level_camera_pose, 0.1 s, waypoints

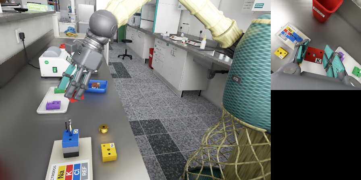R -186 243 486, -40 87 -29, -62 -2 78, 53. Camera 413, 4 42 91, 100 -10 0
R453561371460587471438498578053

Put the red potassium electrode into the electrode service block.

R460560361451585478455498589045
